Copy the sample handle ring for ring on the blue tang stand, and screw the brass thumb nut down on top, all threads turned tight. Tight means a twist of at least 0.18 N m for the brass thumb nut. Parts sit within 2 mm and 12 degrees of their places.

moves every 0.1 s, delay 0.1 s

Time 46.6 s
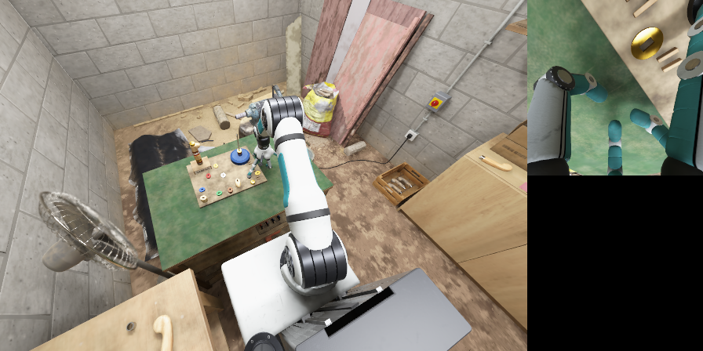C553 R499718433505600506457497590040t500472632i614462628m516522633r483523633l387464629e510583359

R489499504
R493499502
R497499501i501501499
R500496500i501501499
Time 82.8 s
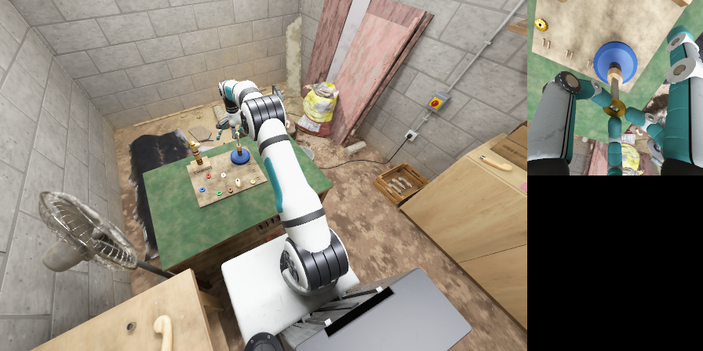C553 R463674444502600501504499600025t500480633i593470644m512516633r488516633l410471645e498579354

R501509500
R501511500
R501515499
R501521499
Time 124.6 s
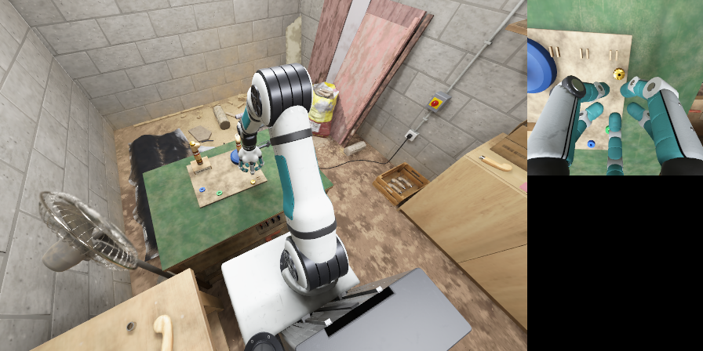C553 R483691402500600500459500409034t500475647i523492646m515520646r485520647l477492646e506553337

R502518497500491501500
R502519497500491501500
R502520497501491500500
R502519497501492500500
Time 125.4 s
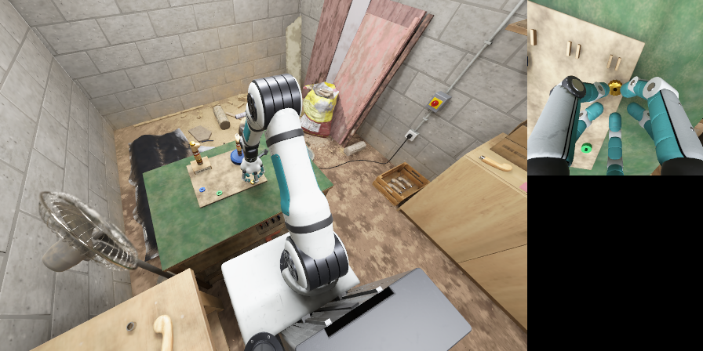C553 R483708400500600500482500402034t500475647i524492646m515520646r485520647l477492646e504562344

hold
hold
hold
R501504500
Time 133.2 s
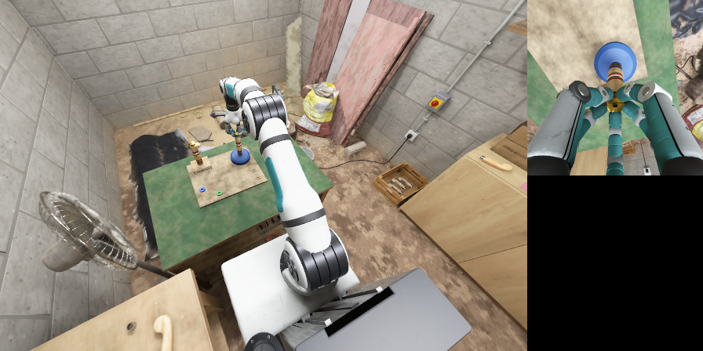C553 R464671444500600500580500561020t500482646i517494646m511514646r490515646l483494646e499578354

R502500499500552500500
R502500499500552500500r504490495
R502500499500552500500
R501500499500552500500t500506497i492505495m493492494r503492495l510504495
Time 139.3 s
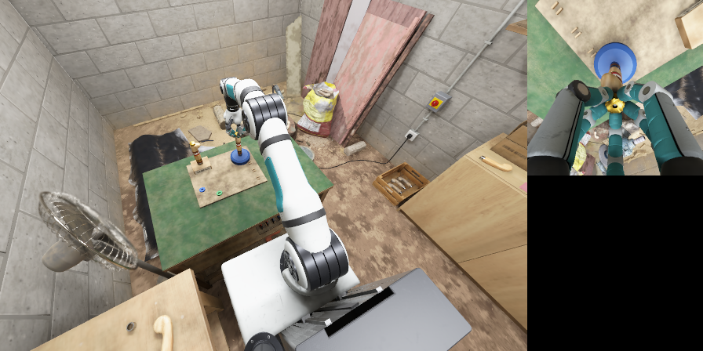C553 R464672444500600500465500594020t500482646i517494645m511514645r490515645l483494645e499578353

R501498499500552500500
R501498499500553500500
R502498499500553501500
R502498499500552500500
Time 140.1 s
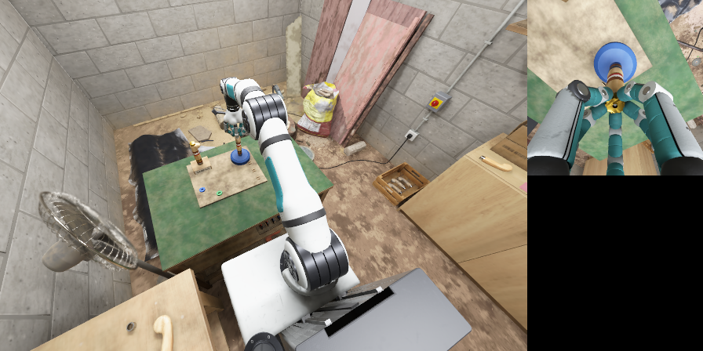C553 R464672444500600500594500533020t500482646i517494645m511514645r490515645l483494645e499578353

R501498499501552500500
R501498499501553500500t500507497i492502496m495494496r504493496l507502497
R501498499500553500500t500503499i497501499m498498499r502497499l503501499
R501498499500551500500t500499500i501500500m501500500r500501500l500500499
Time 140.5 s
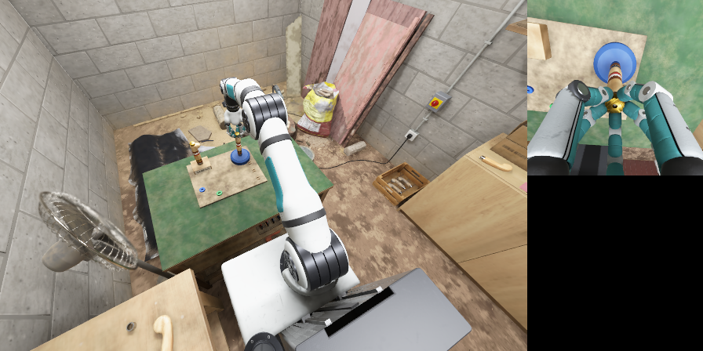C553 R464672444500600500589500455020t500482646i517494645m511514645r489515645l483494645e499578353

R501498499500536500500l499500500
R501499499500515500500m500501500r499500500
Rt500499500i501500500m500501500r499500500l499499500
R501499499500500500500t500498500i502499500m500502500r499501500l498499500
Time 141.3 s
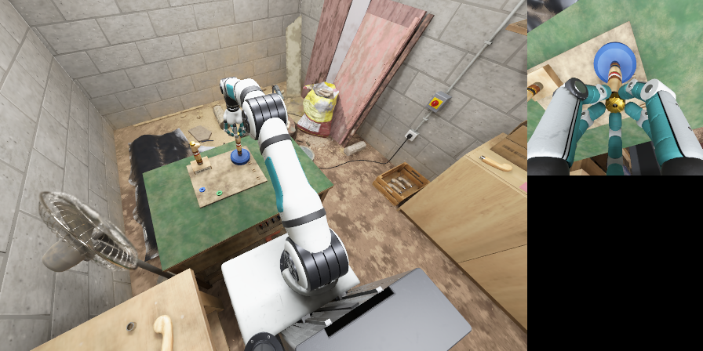C553 R464672444500600500569500427027t500478646i520493646m513517645r488517645l480493646e499578353

R501499499500449500500r499502501l498499501
R501499499500448500500r499501501
R501499499500447500500
R501499500500448500500
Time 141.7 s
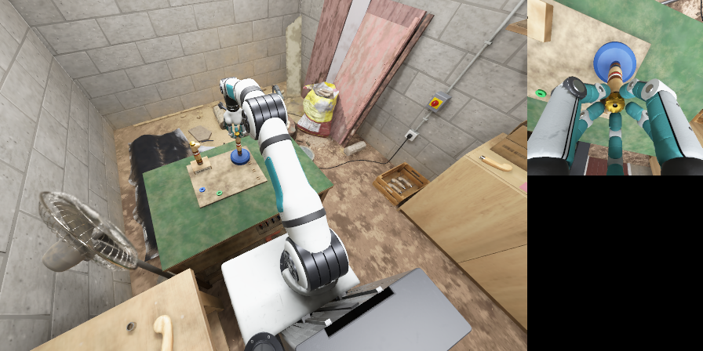C553 R464672444500600500600500497030t500476646i522493646m513519646r487519646l478493646e499578353

R501499500500448500500
R501499499500448500500
R501499499499448500500
R501499499499448500500
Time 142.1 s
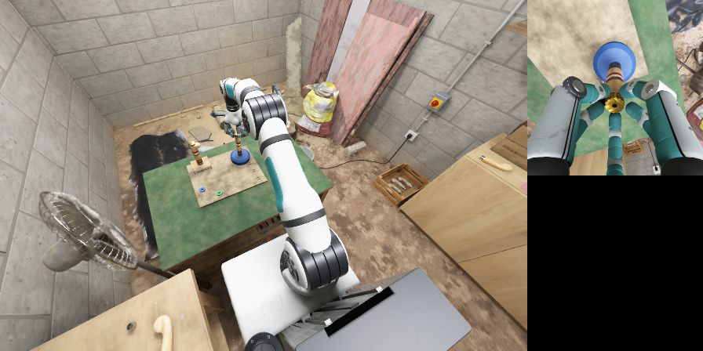C553 R464672444500600500572500570030t500476646i522493646m513519646r486519646l478493646e499578353

R502499499500448501500
R502498499500448501500
R501499499500448500500
R500500499500448500500
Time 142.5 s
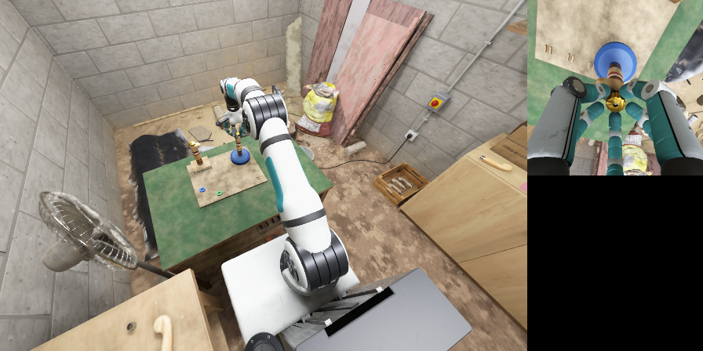C553 R464672444500600500501500600030t500476646i522493646m513519646r486519646l478493646e499578353

R501499499500448500500
R501498499500447500500
R501499499500447500500
R501499499500448500500
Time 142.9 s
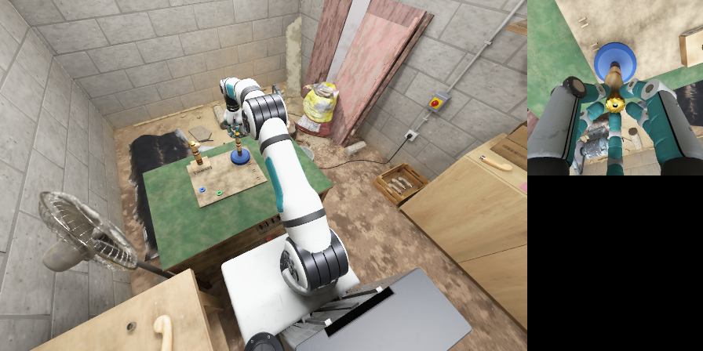C553 R464672444500600500429500570030t500476646i522493646m513519646r486519646l478493646e499578353

R501499500500448500500
R501499500500448500500
R501499499500448500500
R501499499500448500500
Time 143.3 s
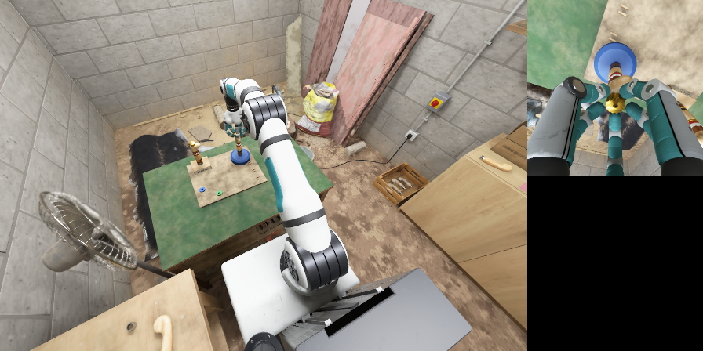C553 R464672445500600500400500498030t500476646i522493646m513519646r486519646l478493646e499578354

R501499499500448500500
R501499499500448501500
R501498499500448501500
R502498499500448500500
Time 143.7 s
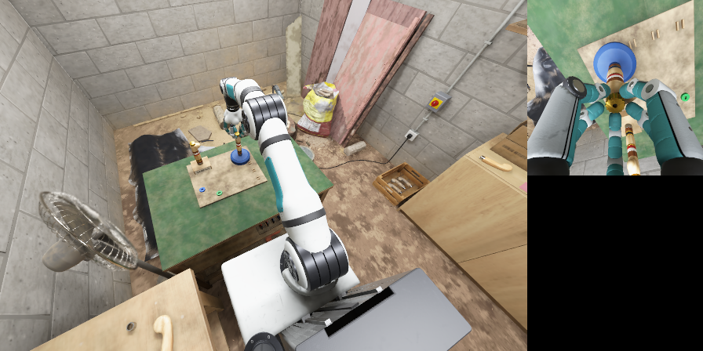C553 R464672444500600500431499427030t500476646i522493646m513519646r486519646l478493646e499578354

R502499499500448500500t500502500i497501500m499498500r502498500l503501500
R501500499500448500500t500504500i495501500m498497500r503496500l504502500
R501499499501456500500l505502500
R501499499501476501500t500504500i496501500m498497500r502496500l504502500
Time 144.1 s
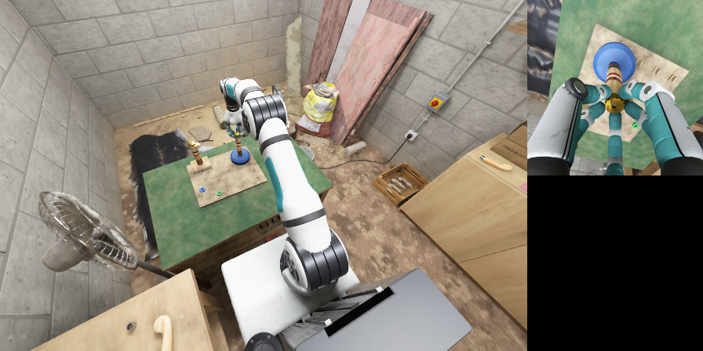C553 R464672444500600500502500400026t500479646i519494647m512517646r488517647l480494647e499578354

R501499499500501500500t500501500i498501499m499499500r501498499l502501499
R501499499500528500500t500503498i493502496m497496497r504495496l506502496
R501499499500546500500t500504497i492503495m496494496r506493495l508502495
R502499499500552500500t500505497i491503495m495494496l508501496
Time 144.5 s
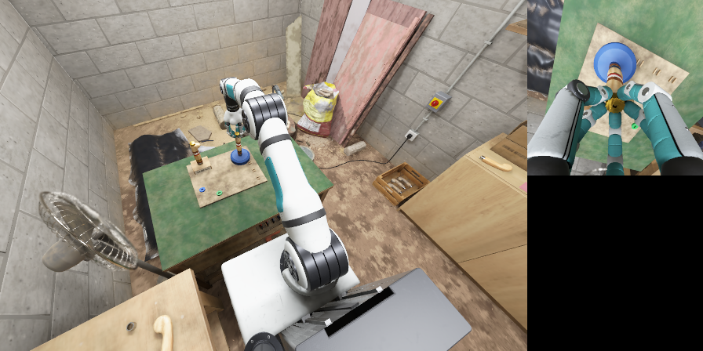C553 R464672444500600500486500401022t500481646i517494646m511515646r489515646l482495646e499578353

R501498500500552500500t500505497i491504495m494494496r505492495l509501495
R501498499500552500500t500506497i490504494m494493495r506491494l510502494
R501498499500552500500
R501498499500553500500i490505494r506492495l510501495
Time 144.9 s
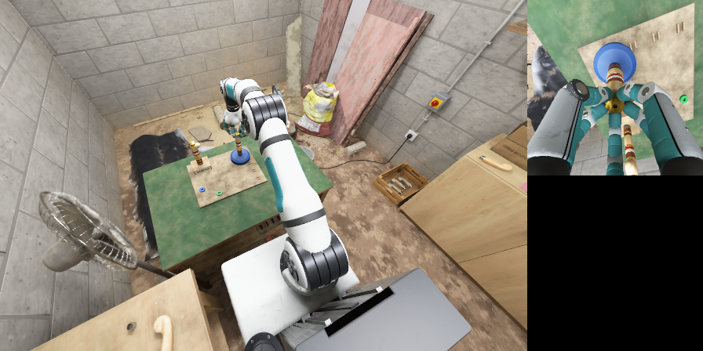C553 R464672444500600500420500440020t500481645i517494646m511514645r489515646l483495645e499578353

R502498499500553500500
R502498500501552500500
R501498500501552500500m494494496
R501498499500552500500
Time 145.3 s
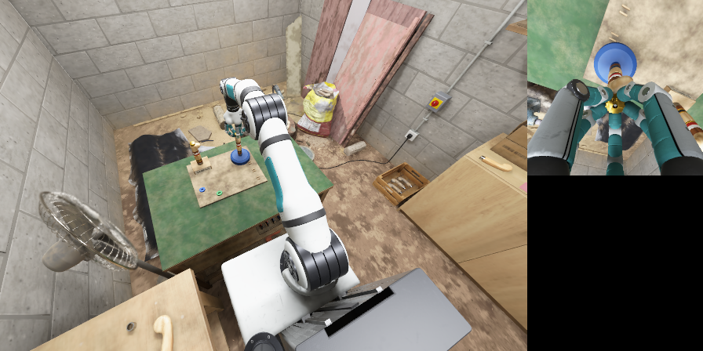C553 R464672444500600500401500516020t500482645i517494646m511514645r489515646l483495645e499578353

R501498499500552501500
R502498499500552500500
R502498499500552500500
R501498499500553500500
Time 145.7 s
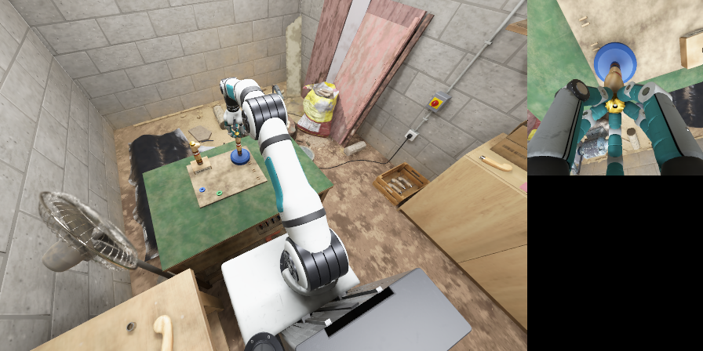C553 R464672444500600500442500582020t500482645i517495646m511515645r489515646l483495645e499578353

R501497499500553500500
R501498499500552500500
R502498499500552500500
R502497499501552500500
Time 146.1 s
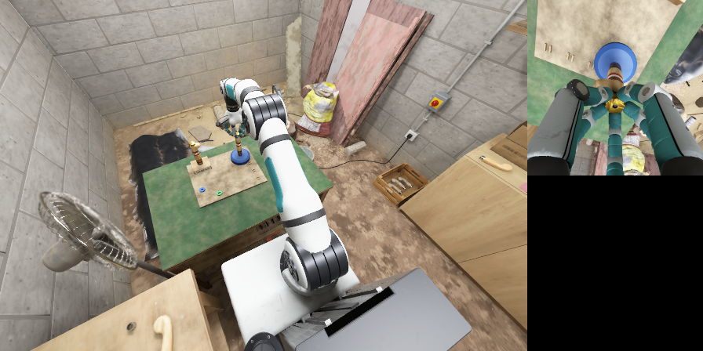C553 R464672444500600500518500598020t500482645i517495646m511515645r489515646l483495645e499578353

R502498499501552500500
R501498499500552500500
R501498499500552500500
R502498499500552500500
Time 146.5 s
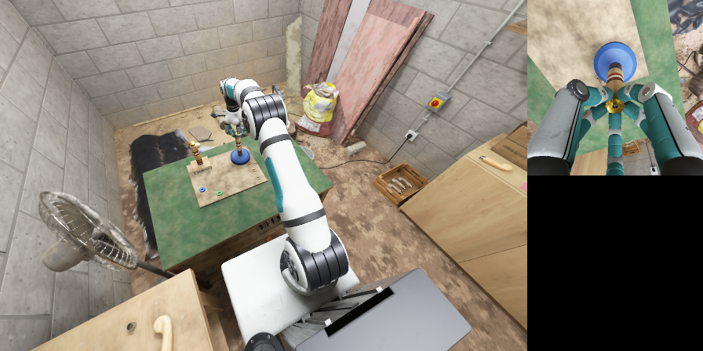C553 R464672444500600500583500556020t500482645i517495646m511515645r489515646l483495645e499578353

R502497499500553500500
R501497499500553500500
R501498499501552500500
R501498499501552500500t500504498i492503496m495495497r504494497l507500497
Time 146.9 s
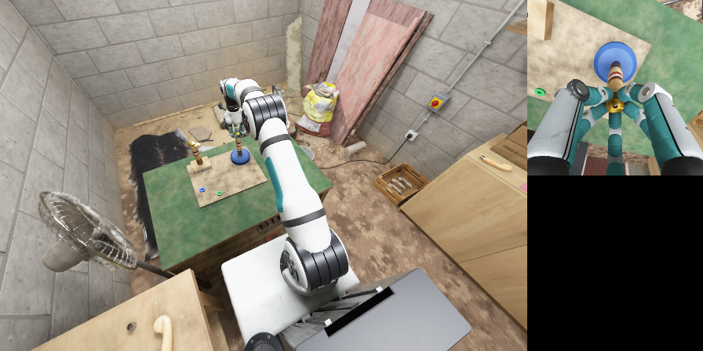C553 R464672444500600499598500480020t500482645i517495646m511515645r489515646l483495645e499578353

R501497499500552500500t500501499i497501499m498498499r502498499l503500499
R501498499500550500500t500499500i501500500m501500500r500501500l499500500
R501498499500532500500m500501500
R501498499500512500500t500499500m500501500r499501500
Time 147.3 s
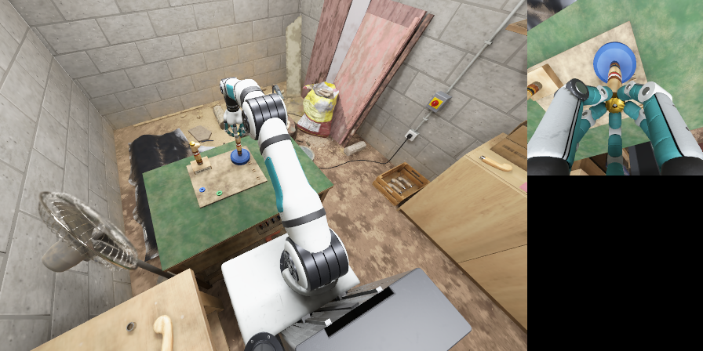C553 R464672444500600500559500419023t500480645i518494646m512515646r489516646l481495646e499578353

Rt500499500i501500500m500501500l499499500
Rt500499500
R501499499500497500500m501501499l499499499
R501499499500480500500
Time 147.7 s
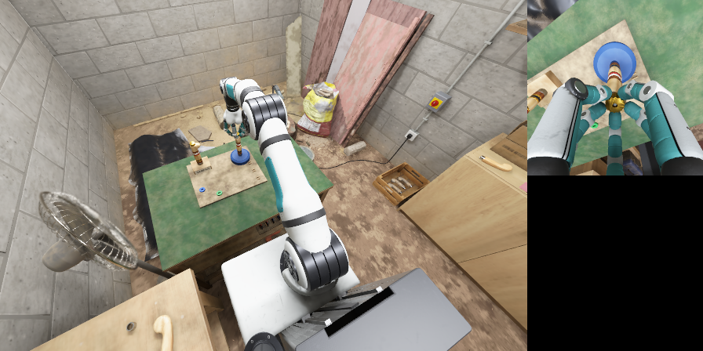C553 R464672444500600500555500417025t500479645i519494646m512516646r488516646l480494646e499578354

R501499499500460501500i502499500m501501500r499502500l499500500
R501499499500450501500t500498501i503499500m501502501l498499501
R502499500500448500500r499502500
R502499499500447500500
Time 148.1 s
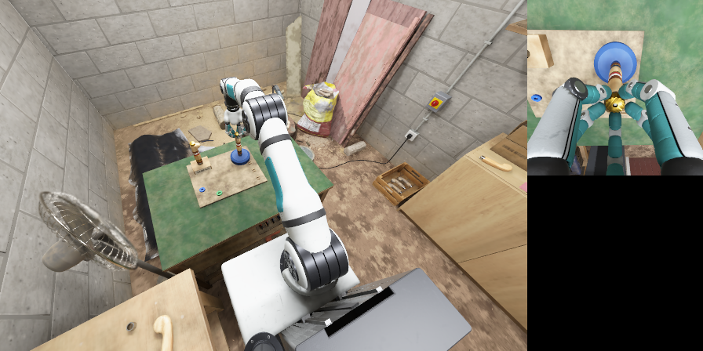C553 R464672444500600500593500462027t500478646i521493646m513518646r487518646l479493646e499578354

R501499499500447500500r499501500
R501499499500448501500t500499500
R501499499500448501500
R501499499500448500500l499500500
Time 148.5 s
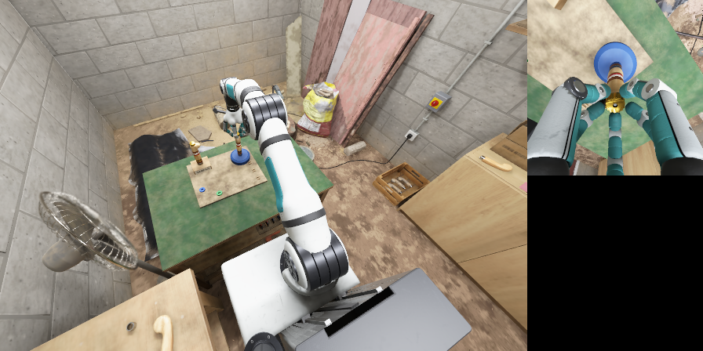C553 R464672444500600500592500540030t500477646i522493646m513518646r486519646l479493646e499578354

R501499499500448500500
R501499499500448500500
R502499500500448500500
R501499499500448500500
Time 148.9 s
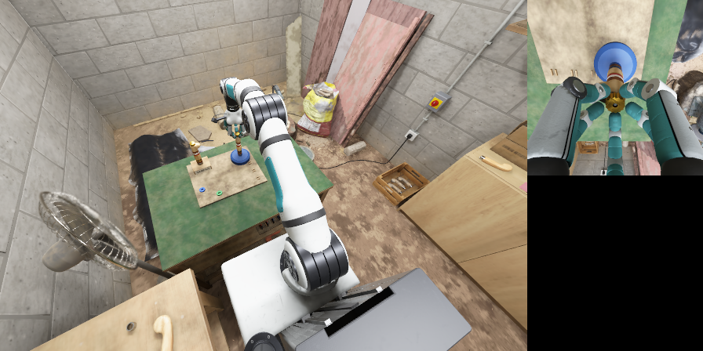C553 R464672444500600500535500593030t500476646i522493646m513518646r486519646l478493646e499578354

R501499499500448500500
R501499499500448500500
R501499499500448500500
R501499499500447500500
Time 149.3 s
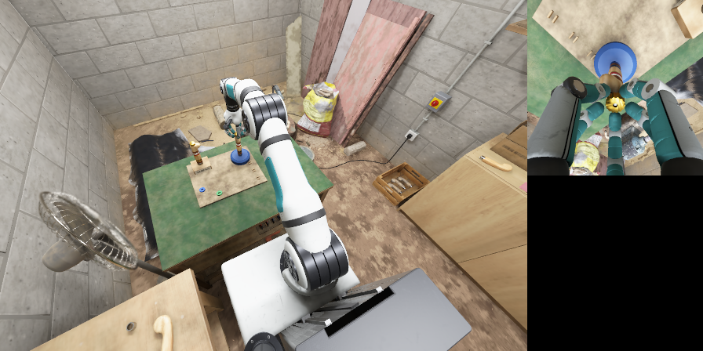C553 R464672444500600500458500591030t500476646i522493646m513518646r486519646l478493646e499578353

R501499499500447500500
R501499499500448500500
R501499499500448500500
R501499499500448500500
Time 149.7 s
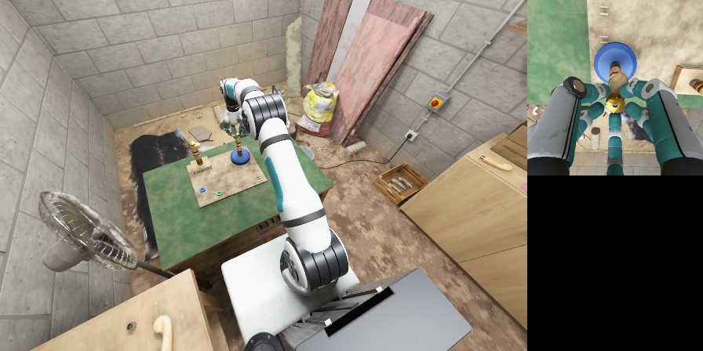C553 R464672444500600500406500533030t500476646i522493646m513518646r486519646l478493646e499578353

R501499499500448500500
R501499499500448500500
R501499499500448500500
R502499499500448500500
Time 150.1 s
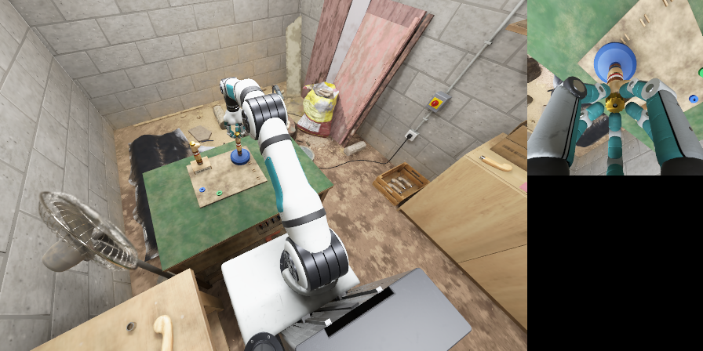C553 R464672444500600500410500456030t500476646i522493646m513518646r486519646l478493646e499578353

R502499499500448500500
R501499500500448500500l499500500
R501498500500448500500t500503500i497501500m499498500r502498500l502501500
R501499499500447500500t500504500i496501500m498497500r502497500l504501500
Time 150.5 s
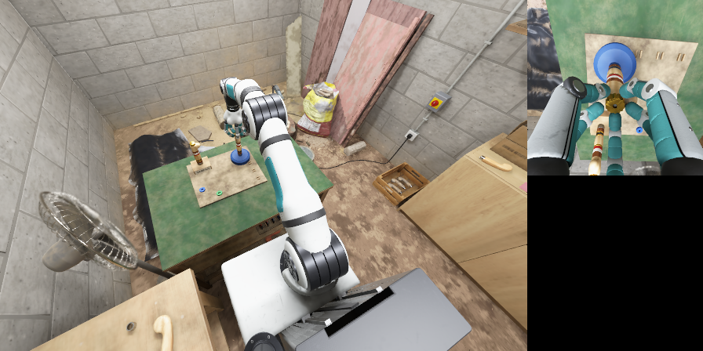C553 R464672445500600500469500405030t500477646i522493646m513518646r486519646l477493646e499578354

R501499499500459500500t500504500m498497500r502497500
R501499499500481500500t500504500i496501500m498497500r502496500l504501500
R501499499500507501500t500499500i499500500m500501500r500499500l500500501
R501499499500533501500t500503499i495502498m498497498r503496498l504501498
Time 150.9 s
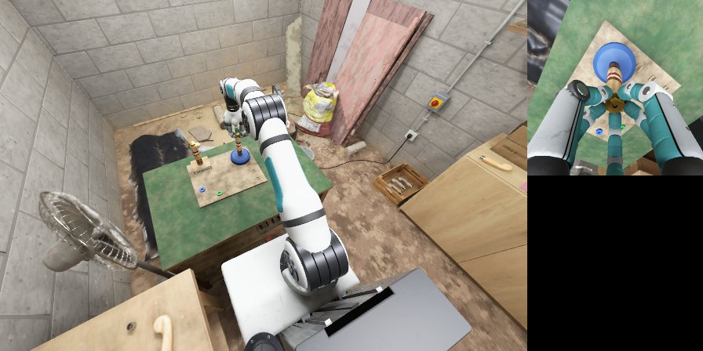C553 R464672444500600500513500401023t500481647i518494647m512516646r488516647l481494646e499578354

R501499499500548500500t500506496i491503495m494493495r506493495l508503495
R501499499500552500500t500508496i489504494m493491495r507491494l511504494
R501498499500552500500m494492495
R501498499500552500500i490505494l509503495
